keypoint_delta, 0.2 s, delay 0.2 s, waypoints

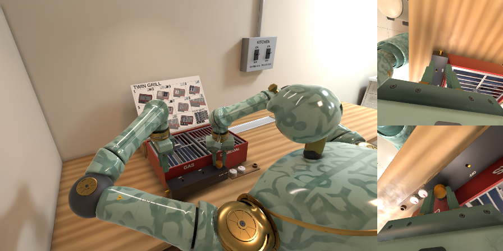R 111 504 683, 0 100 1, -100 0 3, 28. L -107 428 567, 1 100 0, -44 0 90, 28. Base. Camera 606, -2 43 90, 100 4 0

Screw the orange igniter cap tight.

R499500499512499501490499501 L499500500501500499501500499 B500500500
